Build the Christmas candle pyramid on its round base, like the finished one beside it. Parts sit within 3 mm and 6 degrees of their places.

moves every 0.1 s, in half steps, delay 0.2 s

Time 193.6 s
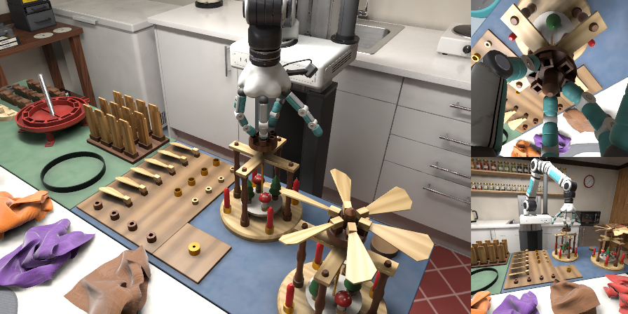C535 R512605428501600503434503425049t500457652i612464629m515518646r482526651l404469641e527493520

Rt500468496r488516502l519506507
Rt500469492r488516500l519506505
Rt500470488r488517499l519506504
Rt500471485r488517497l519506502
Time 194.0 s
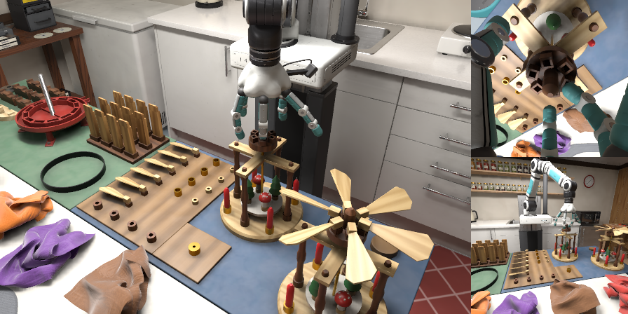C535 R512605428501600503434503425091t500417649i612464629m513519647r468545654l427476650e527493520

Rt500475485r488516496l519506501
Rt500483488r488516495l519506500
R501498504t500488490r488516493l519506498
R501486504t500491492r489515492l519506497
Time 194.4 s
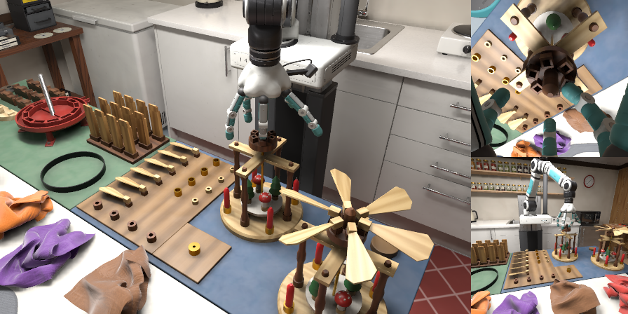C535 R512605428501600503434503425129t500384631i612464629m513518647r453565651l450484652e527493520

R497474503r490513493l517506497
R480472505499506502500r491513491l515505497
R460480507499512502500r493509492l512504497
R433504510500518500500t500501501r496505495
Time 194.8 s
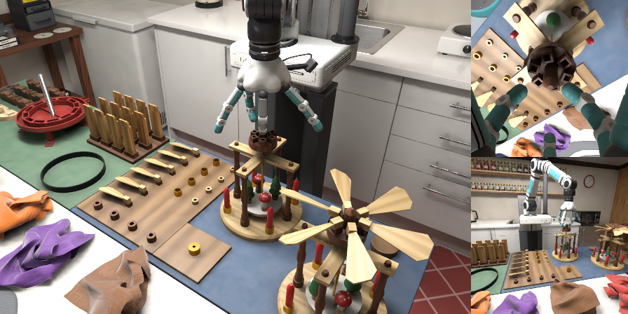C535 R511602427500600503434502425149t500376623i612464629m513518647r441582642l469490649e527493521

R412530510500522500500r496506495
R401544511498526501500
R401546511498528501500r496506495
R401546513499528502500r496505495
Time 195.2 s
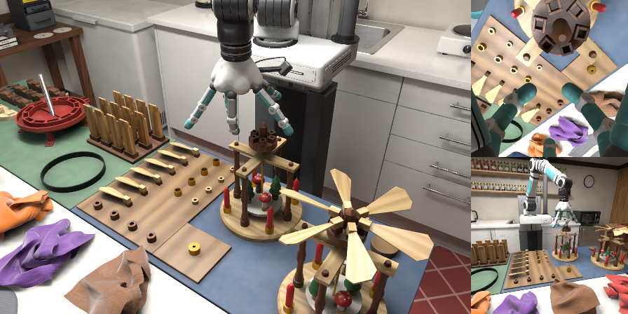C535 R493606429501600502422502437154t500376624i612464629m513518647r436588637l478493647e521494520

R401546513499526502500r496505495
R403550512498526501500r496505494
R405554510498526501500r496505494
R409560512499526502500r496505494
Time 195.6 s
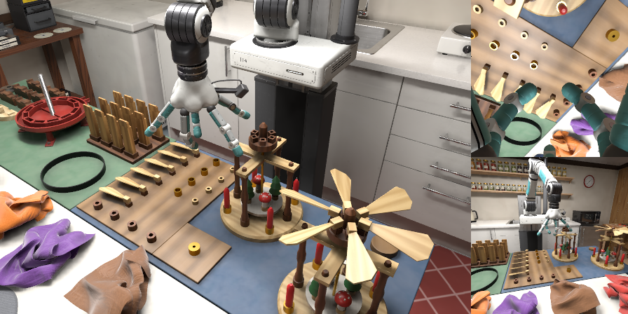C535 R471616431501600502411501455158t500376624i612464629m513518647r433593632l478493647e511499514

R411564512499528502500
R414566511498528501500r496505494
R414566511498526501500r497504495
R411566512498526501500
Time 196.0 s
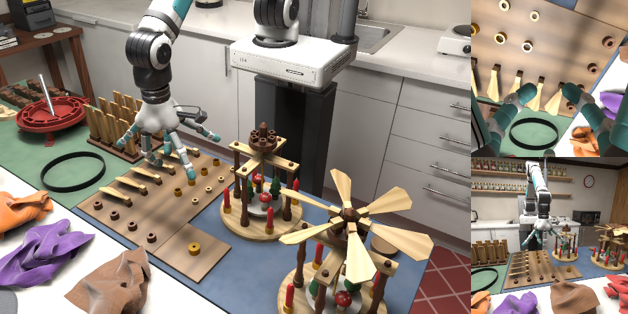C535 R451630432501600501403501474158t500376624i612464629m513518647r430597628l478493647e499508508

R413566513498526501500
R422564511499524502500
R433558508499520502500
R457546506498514501500
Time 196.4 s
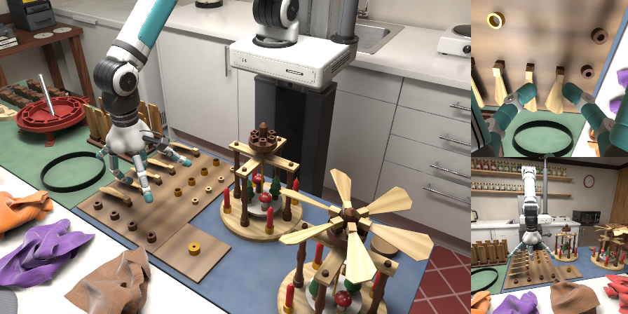C535 R432644434501600501400501493158t500376624i612464629m513518647r428599625l478493647e487520503

R480530505498508501500
R495514505
hold
hold
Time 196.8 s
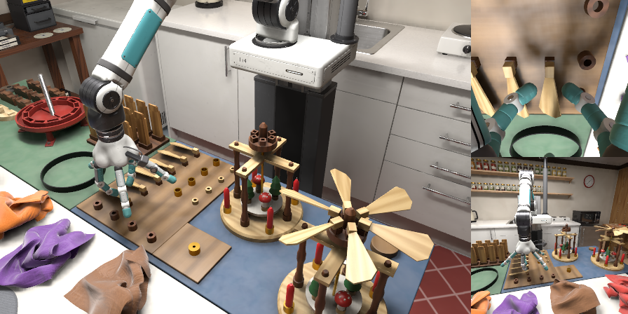C535 R426651434501600500400501500158t500376624i612464629m513518647r428599625l478493647e483526501

hold
R502512501
R504524501
R503530503
R501528502t500499499
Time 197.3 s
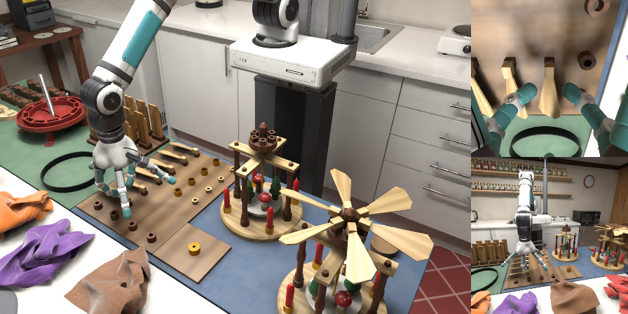C535 R426653434500600500400500500158t500376624i612464629m513518647r428599625l478493647e482528501

R501524504
R501516504
hold
hold
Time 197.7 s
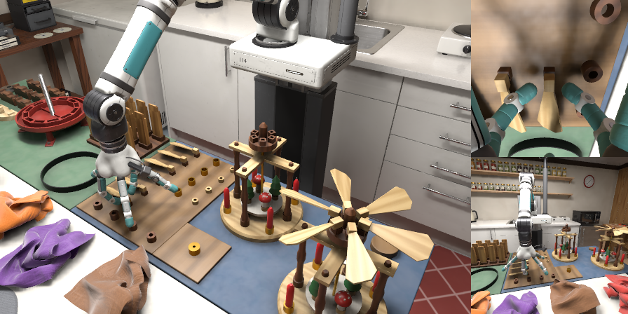C535 R426659434500600500400500500158t500376623i612464629m513518647r428599625l478493647e481530499

hold
R501500502m495493500l508502500
hold
Rm495493500l508503500
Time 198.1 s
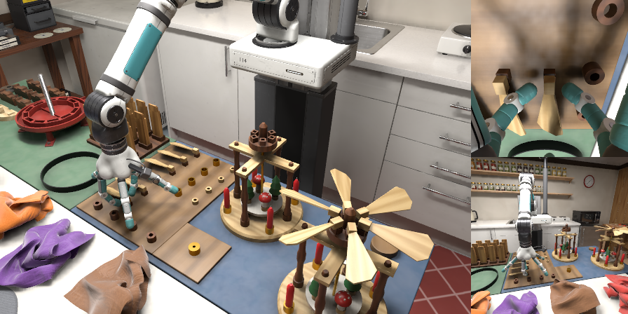C535 R426659434500600500400500500158t500375623i612464629m513517647r428599625l480493647e481531499

Rm496494499l507503499
hold
Rm497496499l505502499
Rm495494498l508502499
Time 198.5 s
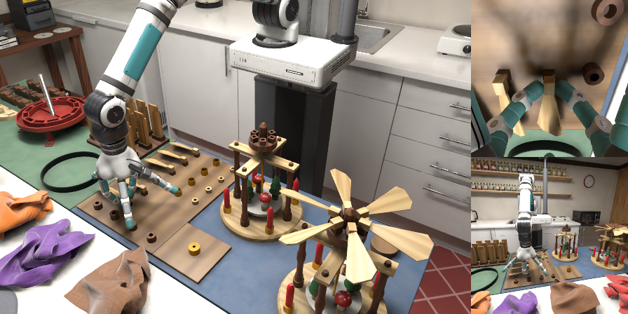C535 R426659434500600500400500500157t500375623i612464629m508511648r428599625l487496647e481531499

Rm493492496
Rm492491495l510504497
Rm491491493l512506493
Rm490491492l510507493
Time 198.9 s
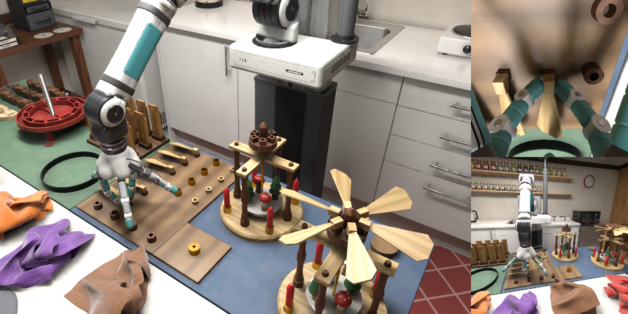C535 R426659434500600500400500500156t500376623i612464629m507509648r428599625l488495650e481531499

Rm490493493l506507495
R501500502
R501492504
R503482505
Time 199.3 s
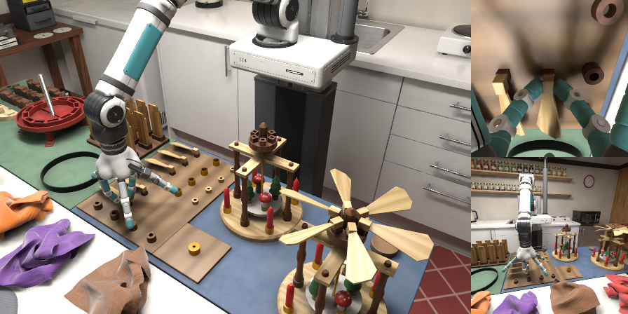C535 R426659434500600500400500500156t500376623i612464629m506509647r428599625l487495649e481531499

R510464503
R522450502
R541436501
R560428501502498501500
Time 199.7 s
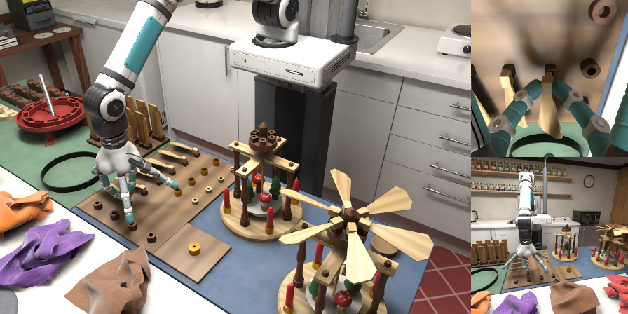C535 R428652434500600500400500500155t500376623i612464629m505509647r428599625l486495649e484525501

R571426499
R575426499
R577424499502500501500
R577424501
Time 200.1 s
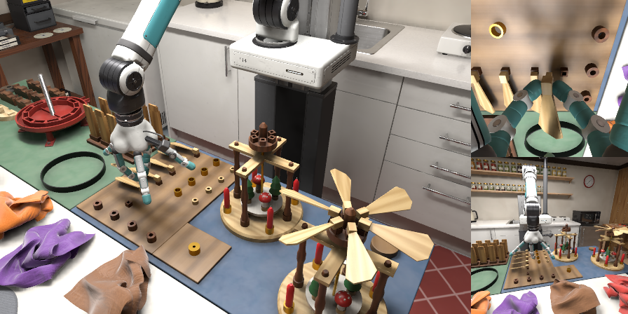C535 R443637433499600500400499499155t500376623i612464629m505509647r428599625l486495650e494512506

R575424501
R575424501500500500500
R577424499
R577424499502500501500
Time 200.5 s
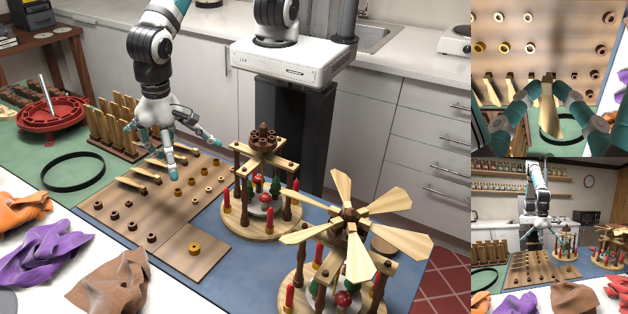C535 R459620433498600501400498499155t500376623i612464629m505509647r428599625l486495650e506502513

R575424501
R577428501
R581438500500498500500
R587452500
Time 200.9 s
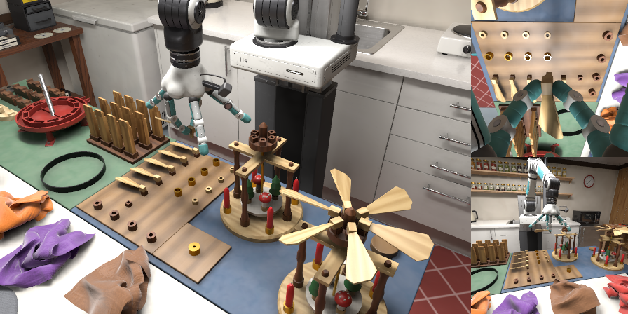C535 R476604432498600502400498499155t500376623i612464629m505509647r428599625l486495650e516494521

R596472500502500501500
R600490499
R590506499
R571516499
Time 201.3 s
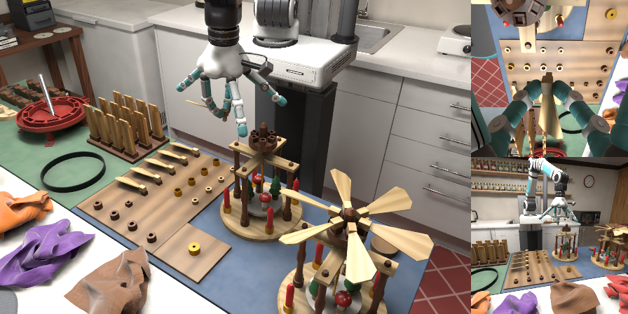C535 R496597431497600502400497498155t500376623i612464629m505509647r428599625l486495650e524491526

R541520501
R517520505
R505512505
hold
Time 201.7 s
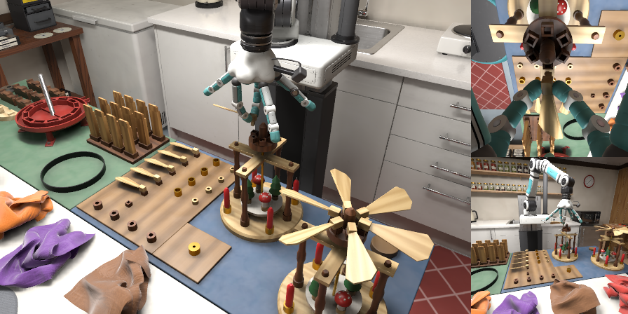C535 R507601431497600502400497498155t500376623i612464629m505509647r428599625l486495650e526491525

hold
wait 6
R501502502502500499500
R500504500506502493500
R500504500509504490500
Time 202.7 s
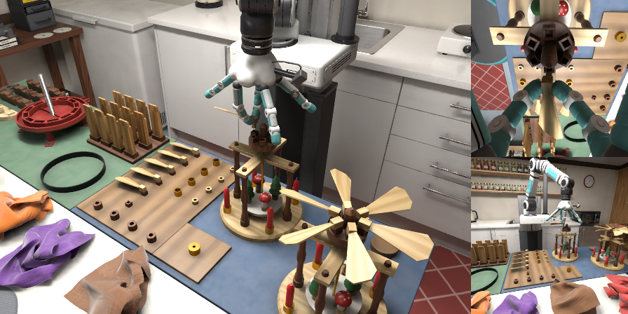C535 R507601431497600502400497498155t500376623i612464629m505509647r428599625l486495650e526491525

R498504499509504492500
R499502502508504494500
R501502504
R501504504
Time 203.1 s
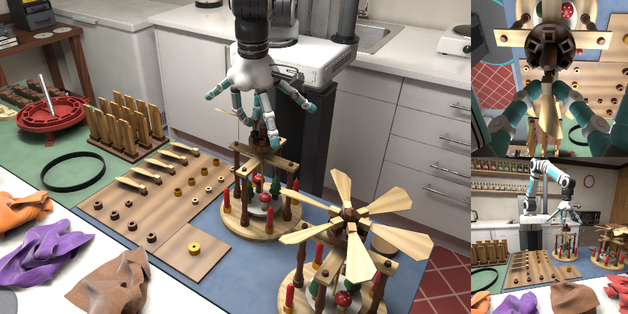C535 R507602430503600509400503501155t500376623i612464629m505509647r428599625l486495650e525494520

R501506504501500498500
R501506504
R499508502
hold
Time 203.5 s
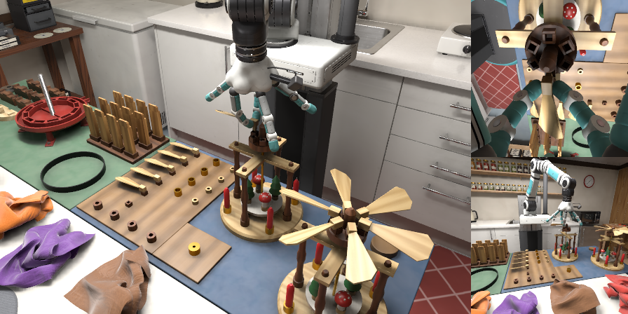C535 R507603430505599510400505502155t500376623i612464629m505509647r428599625l486495650e524494519

R501502504
R501500504
hold
hold
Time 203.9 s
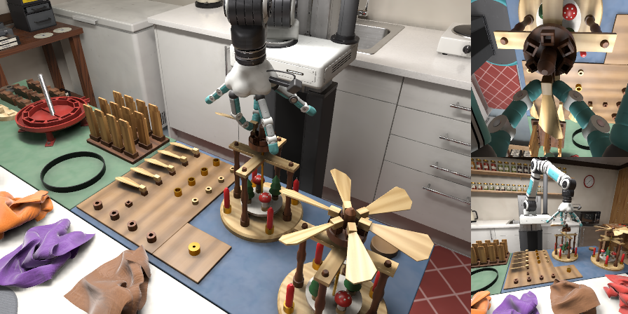C535 R507604430505599510400505502155t500376623i612464629m505509647r428599625l486495650e524494518

R501502504
R501506504502502499500
R501510504505502497500
R501510502502502499500
R501508504
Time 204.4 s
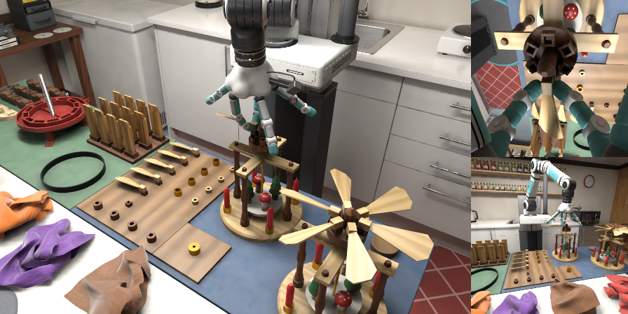C535 R507605430506599512400506503155t500376623i612464629m505509647r428599625l486495650e524495517

hold
hold
hold
hold
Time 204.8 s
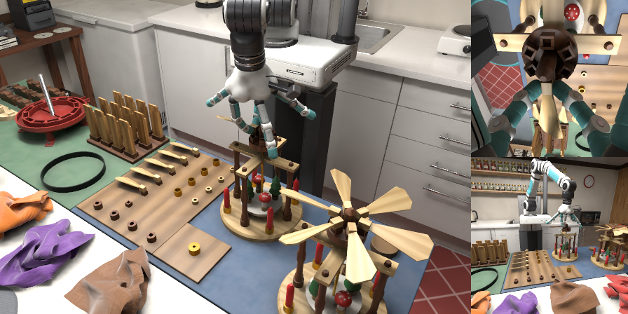C535 R507606430506599512400506503155t500376623i612464629m505509647r428599625l486496650e524495516

Rt500501501m505507500l497499500
Rl495499500
Rl494498500
Rt500499499m505507500l497499500
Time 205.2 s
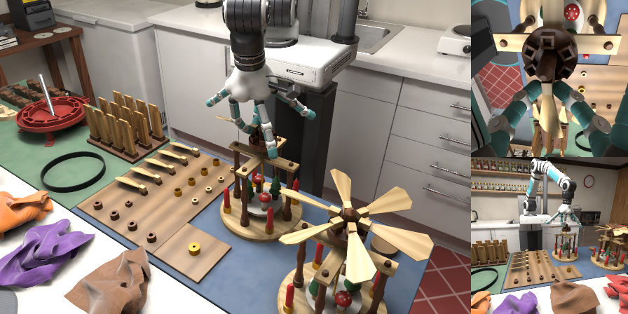C535 R507606430506599512400506503157t500376624i612464629m507511647r428599625l485495649e524496516

Rt500499499m503503500l499499499
Rm502501500l500500498
hold
Rm500499500
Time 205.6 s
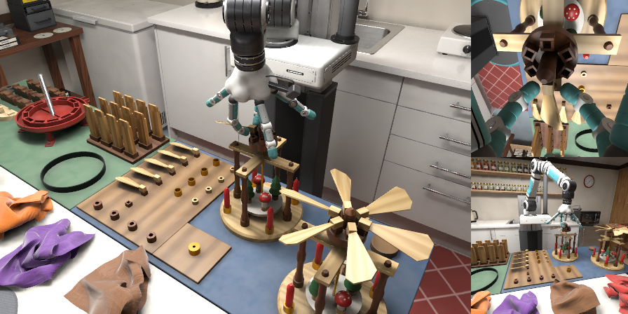C535 R507606430506599512400506503158t500376623i612464629m512517647r428599625l482494647e524496516

hold
Rl499500499
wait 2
R501486504
R496474505
R481466507
R461468512498500501500
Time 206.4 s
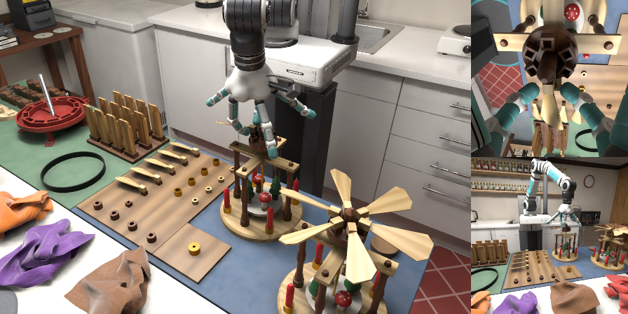C535 R507604430506599512400506503158t500376623i612464629m512516647r428599625l481494646e524495518

R434482519
R414498523498500501500
R404506524496500501500
R401510526495498503500
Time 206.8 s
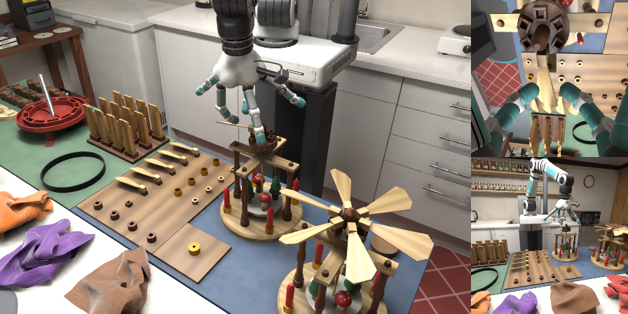C535 R496599432506599511400505503158t500376623i612464629m512516647r428599625l481494646e520494520

R401510526
R402510524497500503500
R404512524497500503500
R407518526495498503500
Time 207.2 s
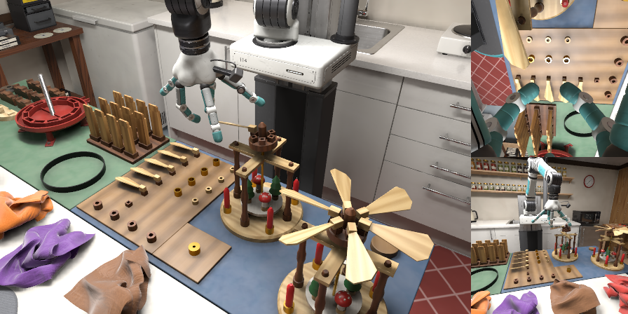C535 R477601436505600509400505502158t500376623i612464629m512516647r428599625l481494646e515495521

R417536522
R428554519497500503500
R439572516497500503500
R448582516495498503500
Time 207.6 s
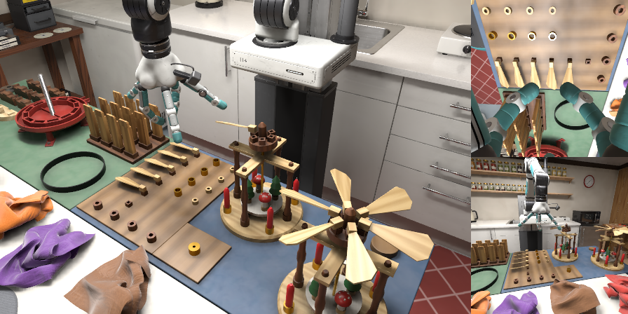C535 R455607441504600506400504501158t500376623i612464629m512516647r428599625l481494646e505499518

R450586515495498503500
R450588515495500503500
R452588513495500503500
R459588513
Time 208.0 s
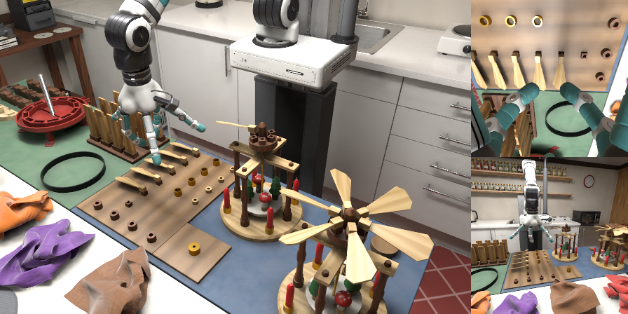C535 R443625443502600503400502500158t500376623i612464629m512516647r428599625l481494646e496506513

R470586510497498503500
R483582508497498503500
R495562505
R501538504498500501500
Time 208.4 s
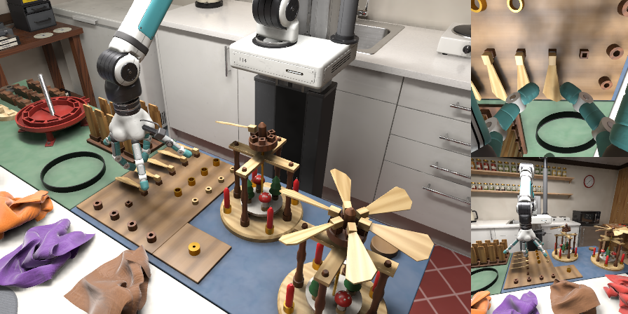C535 R435644445501600501400501500158t500376623i612464629m512516647r428599625l481494646e488515508

R501516502
hold
hold
hold
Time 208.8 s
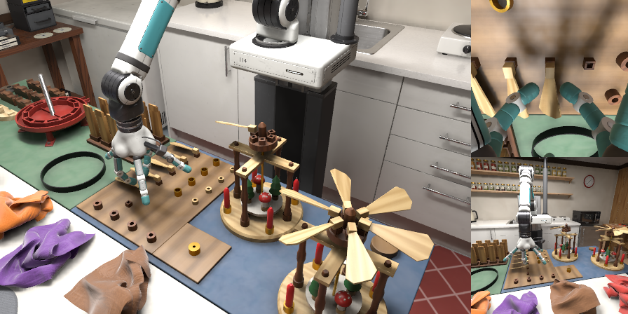C535 R434652445500600500400500499158t500376623i612464629m512516647r428599625l481494646e487518506

R501512502
R501524502
R501530502
R501530502
R501524502
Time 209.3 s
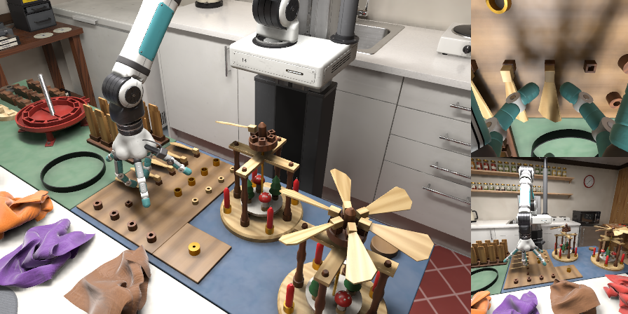C535 R434655445500600500400500499158t500376623i612464629m512516647r428599625l481494646e485520505

R501516504
hold
hold
hold
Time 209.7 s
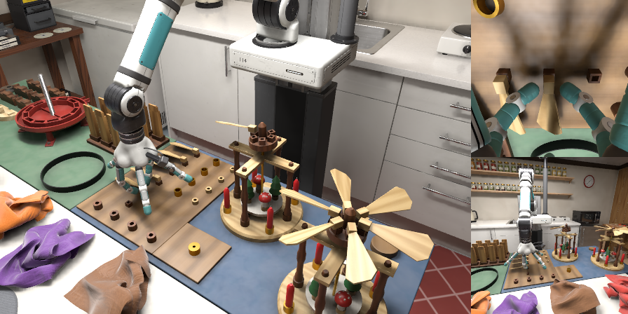C535 R434659445500600500400500499158t500376623i612464629m512516647r428599625l481494646e484522504

R501500502m495493500l508502500
hold
Rm495493499l508502499
Rm497496499l505502499
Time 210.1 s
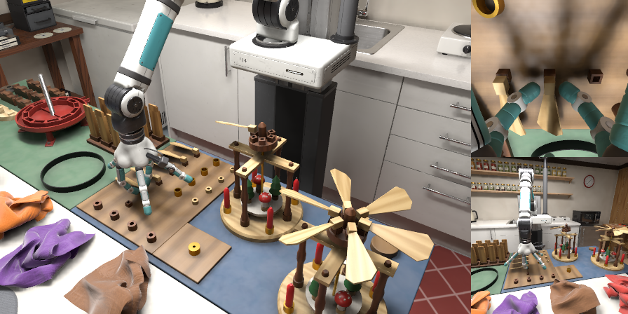C535 R434659445500600500400500499158t500376623i612464629m510514647r428599625l484495647e484522504

Rm497496499l505502500
Rm495494499l508503499
Rm494493498
Rm492492496l510505496
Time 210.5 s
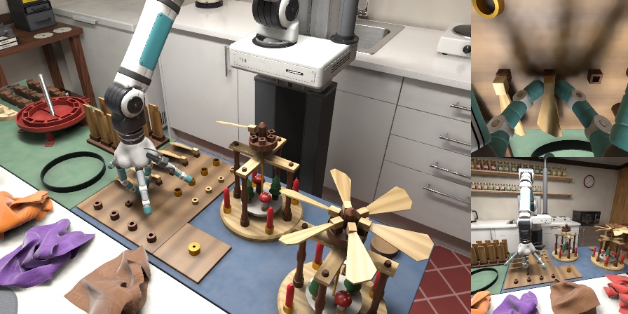C535 R434659445500600500400500499157t500376623i612464629m508510648r428599625l488496648e484522504

Rm491491493l511506493
Rm491493493l510507493
hold
hold
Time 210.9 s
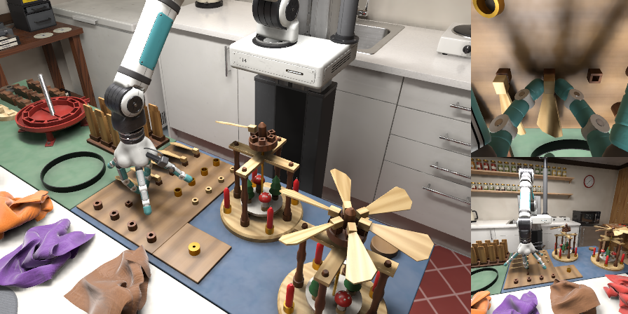C535 R434659445500600500400500499156t500376623i612464629m508509648r428599625l489495649e484522504

R501492502
R501482502
R506464502500492500500
R510448501498484499500
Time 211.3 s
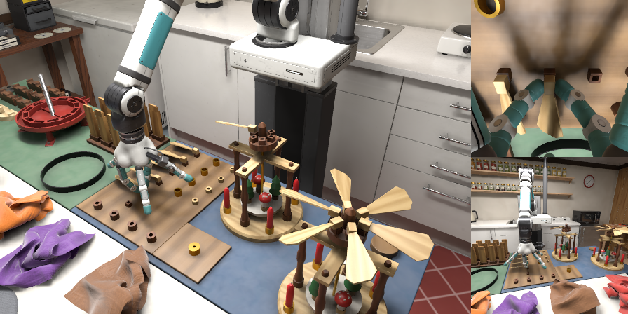C535 R434657445500600500400500499157t500376623i612464629m507509648r428599625l489496648e485521504

R519430499498468499500
R528420498499450498500
R533414495499440498500
R535414493499438498500
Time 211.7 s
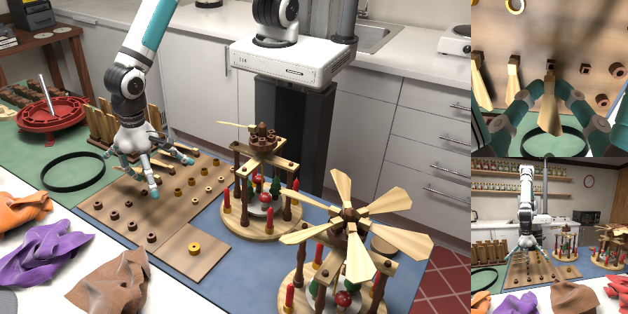C535 R438643444501600499403500476157t500376623i612464629m507509648r428599625l489496648e491512509

R537414494498436499500
R535412493496436499500
R535412493497436497500
R535412495499436498500
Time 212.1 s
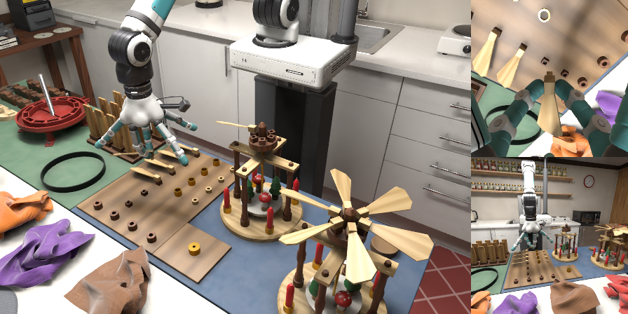C535 R446624442502600498425500434157t500376623i612464629m507509648r428599625l489496648e499503516

R535414495496434499500
R537414494496434499500
R539416494496436499500
R542422491496436499500
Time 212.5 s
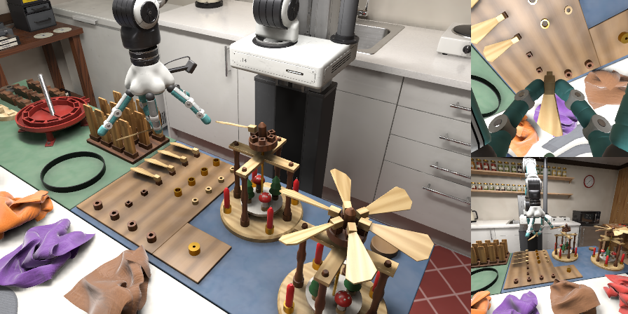C535 R453608440504600497460499408157t500376623i612464629m507509648r428599625l489496648e505497521

R557442489496436499500
R570462487494436498500
R582480484494436500500
R588488482494436500500
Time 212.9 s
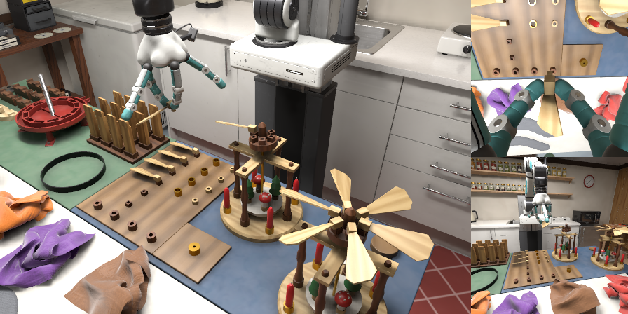C535 R466592437506600496514495401157t500376623i612464629m507509648r428599625l489496648e514492527

R593492481494436500500
R593492479494436500500
R593492481494436500500
R591492480494436500500
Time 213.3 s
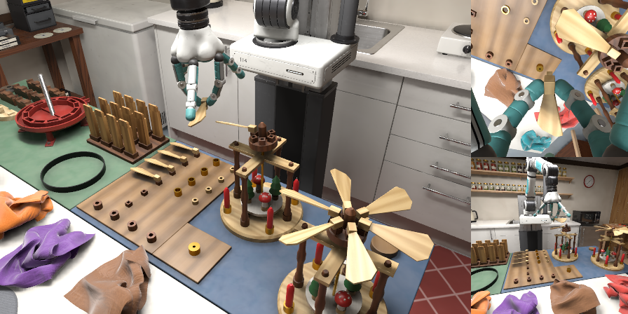C535 R486590432507600495559492419157t500376623i612464629m507509648r428599625l489496648e520490529

R591492480492438500500
R590494482492438500500
R582504484491436502500
R568518486491438502500
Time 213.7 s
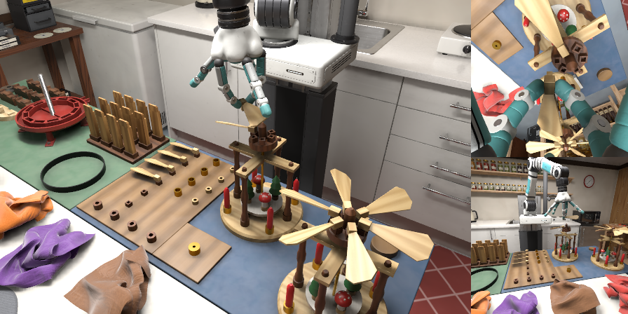C535 R503589427509599494586489451157t500376623i612464629m507509648r428599625l489496648e524490529

R543540494494446500500
R521556500496458501500
R508550502496474499500
R501532504
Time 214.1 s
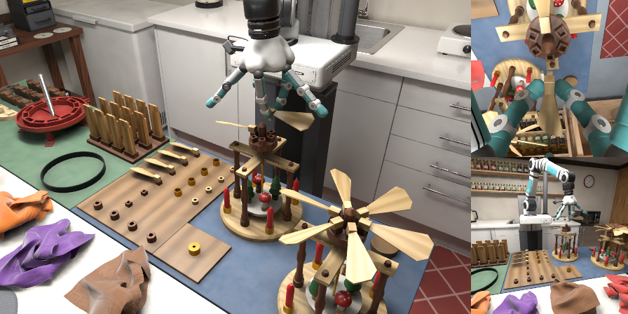C535 R516596424511599493599489496157t500376623i612464629m507509648r428599625l489496648e527491526

R498514506498498499500
hold
hold
hold
